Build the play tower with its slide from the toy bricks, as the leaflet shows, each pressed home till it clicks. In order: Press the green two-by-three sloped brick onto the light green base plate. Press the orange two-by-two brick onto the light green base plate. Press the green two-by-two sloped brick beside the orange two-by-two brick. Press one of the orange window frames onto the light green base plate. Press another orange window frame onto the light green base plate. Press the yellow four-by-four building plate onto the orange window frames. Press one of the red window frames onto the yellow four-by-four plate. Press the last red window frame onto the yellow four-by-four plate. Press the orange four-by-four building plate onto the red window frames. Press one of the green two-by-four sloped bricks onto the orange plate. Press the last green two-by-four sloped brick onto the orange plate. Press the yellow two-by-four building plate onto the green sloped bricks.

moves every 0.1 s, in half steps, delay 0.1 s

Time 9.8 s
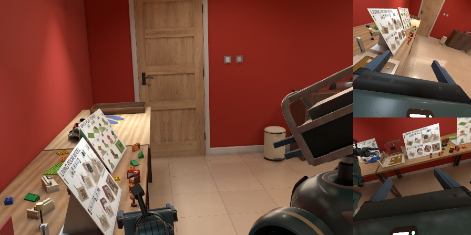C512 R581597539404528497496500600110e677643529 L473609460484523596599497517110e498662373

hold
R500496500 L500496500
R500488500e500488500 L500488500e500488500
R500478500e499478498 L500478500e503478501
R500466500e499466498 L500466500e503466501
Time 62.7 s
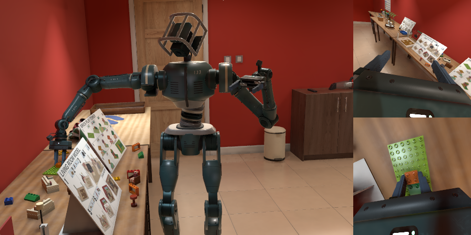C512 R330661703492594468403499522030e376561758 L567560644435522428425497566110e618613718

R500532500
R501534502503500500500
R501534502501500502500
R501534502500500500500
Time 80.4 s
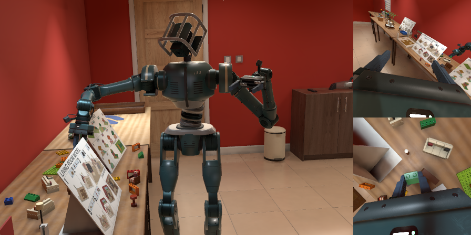C512 R371621643485594470412501548031e378569734 L567560644435523428425497566110e618613718

R418448558
R419454565
R418462573501504502500
R419470575500508503500
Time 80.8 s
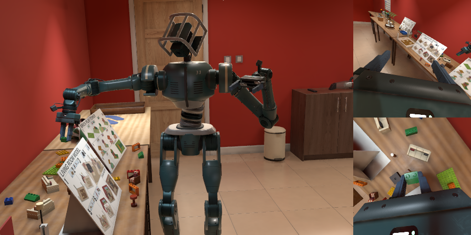C512 R354611656484594471412500548031e376563745 L567560644435523428425497566110e618613718

R419484578501510504500
R421502581501510507500
R439534580499502506500
R456560578500492503500
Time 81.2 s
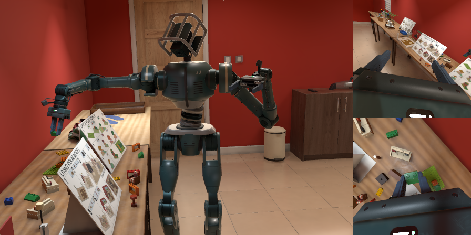C512 R339611673479594471415497552031e376558758 L567560644435523428425497566110e618613718

R469578575499484498500
R475586573499480498500
R481588571500478497500
R485590570500476497500
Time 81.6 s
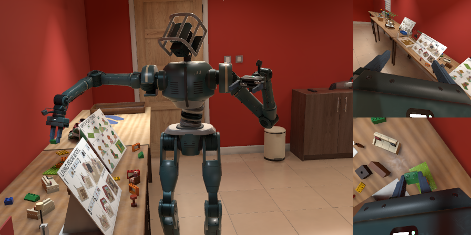C512 R334626686483593469409497542031e377554765 L567560644435523428425497566110e618613718

R487588566499476496500
R487584560500478497500
R490574547500482497500
R494564534500486497500
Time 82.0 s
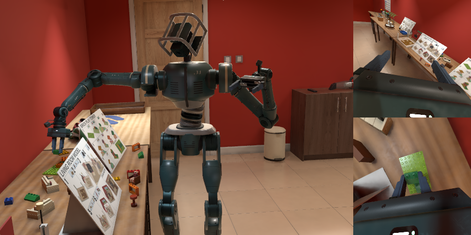C512 R330646700491594467403499526031e377555765 L567560644435523428425497566110e618613718

R497550518
R499536508
R500518503
hold
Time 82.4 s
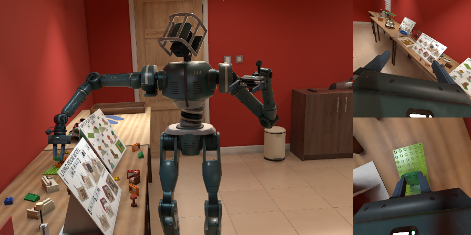C512 R330653703492594467403500523031e376557763 L567560644435523428425497566110e618613718

hold
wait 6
R501502502
hold
R501500502500498500500
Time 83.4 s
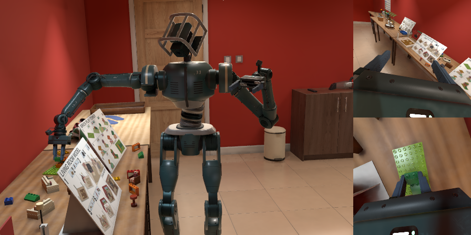C512 R330654703492594467403500523031e376558763 L567560644435523428425497566110e618613718

R500500500
hold
hold
R501500502498500501500
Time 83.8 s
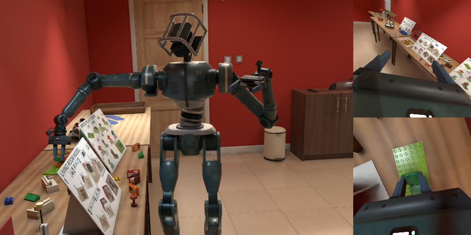C512 R330654703492594467402500522031e376558763 L567560644435523428425497566110e618613718

R501502502498498501500
R500506503498498501500
R498510501
R500510500
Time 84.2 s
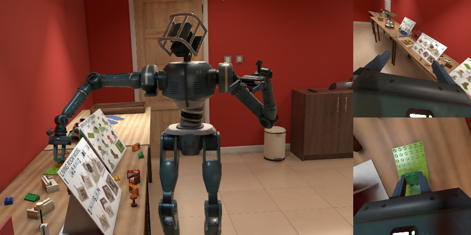C512 R330654703492594466402499521031e376557763 L567560644435523428425497566110e618613718

R502508499
hold
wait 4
R498500501500502500500
R498502501
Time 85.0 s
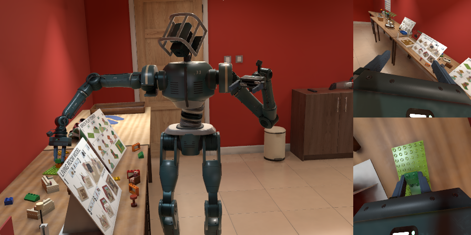C512 R330656703492594466402499521031e376558762 L567560644435523428425497566110e618613718

R500506503
R501510502
R500512500
R500514500
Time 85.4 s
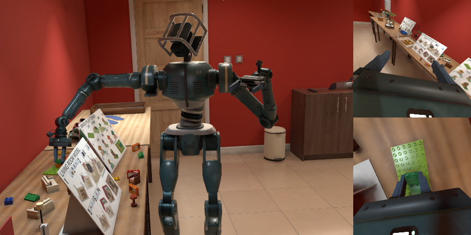C512 R330657703491593466402499522031e376559762 L567560644435523428425497566110e618613718

R500518500502500499500
R500524500504500499500
R500522500503500500500
R501518502498500501500
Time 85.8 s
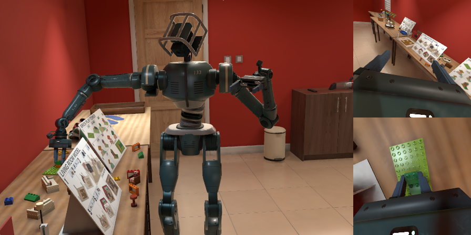C512 R330658703491594466403499522031e376560760 L567560644435522428425497566110e618613718

R501518502499500498500
R500516500499500496500
R500508500500500497500
R500498500500500500500
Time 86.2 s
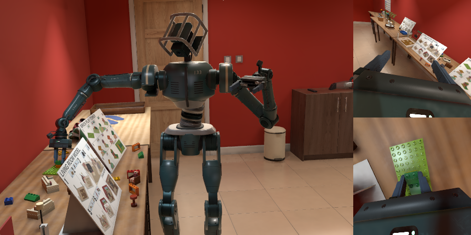C512 R330658703491593465403499522031e376560760 L567560644435522428425497566110e618613718

R500496500
hold
hold
hold
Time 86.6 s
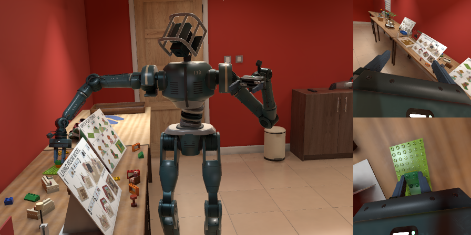C512 R330658703491593465403499522031e376559761 L567560644435523428425497566110e618613718

hold
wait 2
R502498499
hold
hold
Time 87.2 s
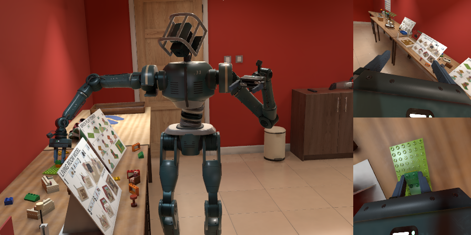C512 R330658703491593465403499522031e376559761 L567560644435523428425497566110e618613718

hold
R500500500500500500513
hold
hold
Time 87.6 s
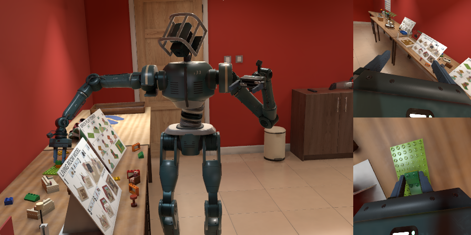C512 R330658703491593465403499522044e376559761 L567560644435523428425497566110e618613718

hold
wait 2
R500484500
R499466498
R504444489500494500500
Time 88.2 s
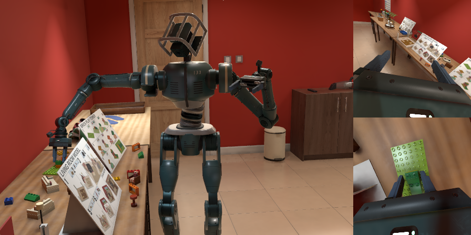C512 R330654703491593465403499522044e376557763 L567560644435523428425497566110e618613718

R511430475502488499500
R518420456502480499500
R525416440503472500500
R532416432501468502500
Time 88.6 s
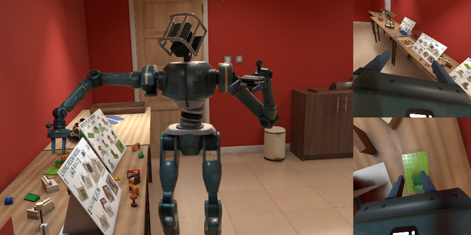C512 R334639695496594466400499509044e377554765 L567560644435523428425497566110e618613718

R533418431502466499500
R536422431502468499500
R539422431502470499500
R546422433500472500500
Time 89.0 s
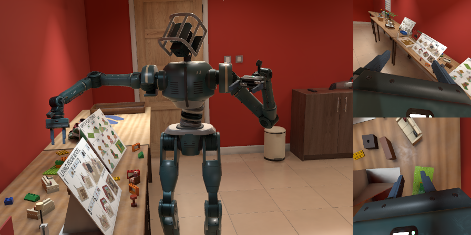C512 R340624682503594467401500488044e376555763 L567560644435523428425497566110e618613718

R550422435501474502500
R556426436501476502500
R561432436503478500500
R573446437502478499500
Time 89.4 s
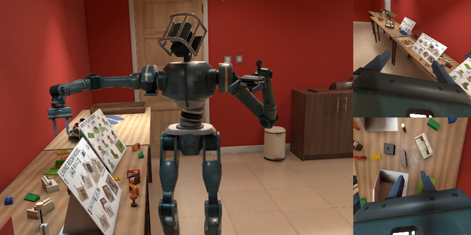C512 R353607668509595469405499469044e375560753 L567560644435523428425497566110e618613718

R582462439500478500500
R593482443500478500500
R599498447500480500500
R600514451499484498500
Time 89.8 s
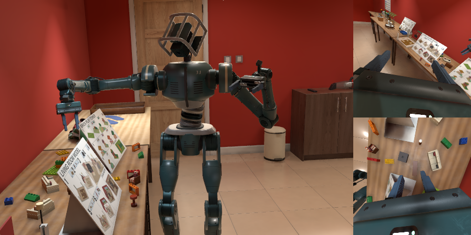C512 R372602656514595472411500454044e376563743 L567560644435523428425497566110e618613718

R598526455499484498500e506514464
R598534458499486498500e508514462
R596538456499488498500e511520457
R594546456499490498500e514526452
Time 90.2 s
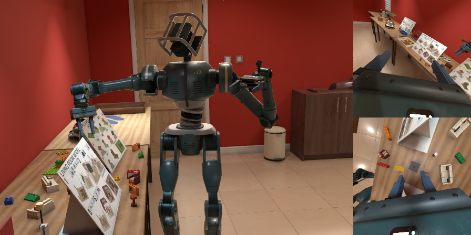C512 R389607647517595472416500446044e377566737 L567560644435523428425497566110e618613718

R591552456499492498500e516524450
R585554455499494498500e520530449
R584556454497494500500e525532446
R581562454
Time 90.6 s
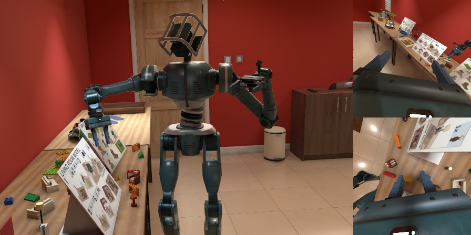C512 R408618638519594473419500442044e381571726 L567560644435523428425497566110e618613718

R577564452497498500500
R574566451
R573568453497500497500
R569568455
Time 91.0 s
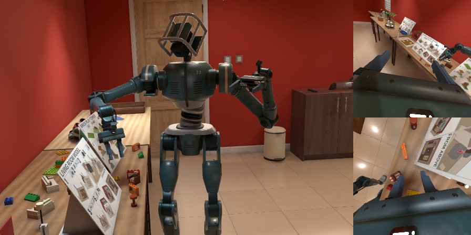C512 R424632628520594472420500441044e388579714 L567560644435523428425497566110e618613718

R564564458
R555554462497500500500
R543548470
R526538481
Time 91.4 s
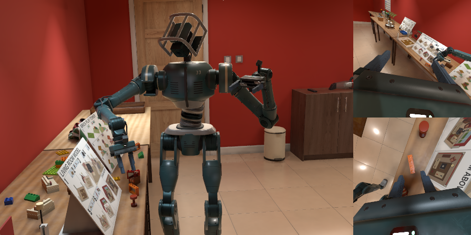C512 R437646618521594471420500441044e400587703 L567560644435523428425497566110e618613718

R514528489
R506516495
hold
hold
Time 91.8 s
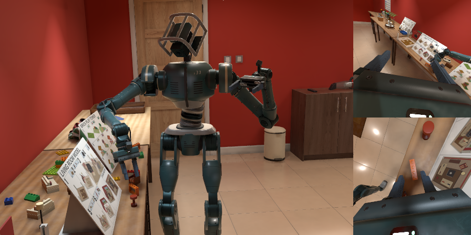C512 R439650617521593471420500441044e402589702 L567560644435523428425497566110e618613718

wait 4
R499512493500504500500
R500526487500506500500
R504538486500506500500
R507542486
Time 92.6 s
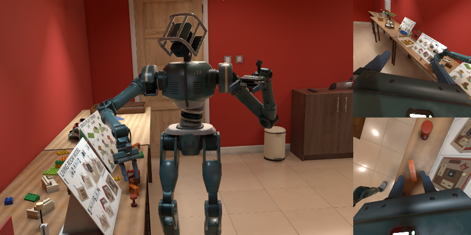C512 R439652616520593471418500442044e403590701 L567560644435523428425497566110e618613718

R507542486
R508538488
R508528491
R505520493
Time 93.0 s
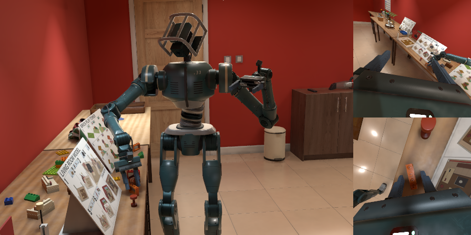C512 R440661613520593470417500444044e409593698 L567560644435523428425497566110e618613718

R502510496
hold
R500500500
hold
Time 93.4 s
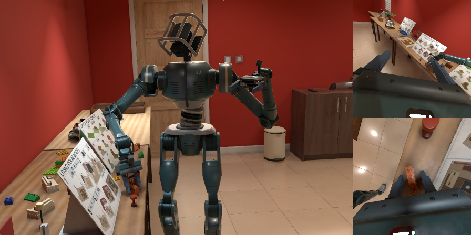C512 R441664612520593470417500444044e410594698 L567560644435523428425497566110e618613718

R500500500500500500460
R500500500500500500460
R500500500500500500460
hold
hold
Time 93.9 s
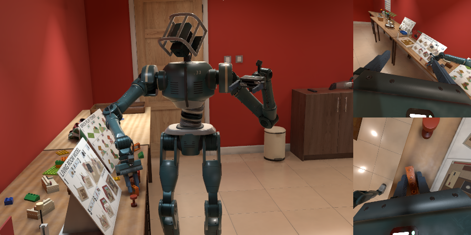C512 R441664612520593470417500444018e410594698 L567560644435523428425497566110e618613718

hold
hold
hold
R498484501
R494464505500502500500
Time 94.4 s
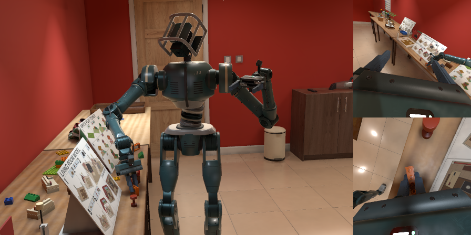C512 R441663612520593470417500444015e410594698 L567560644435523428425497566110e618613718

R480444514500504500500
R468432524503506500500
R454422536503508500500
R445418543503508500500
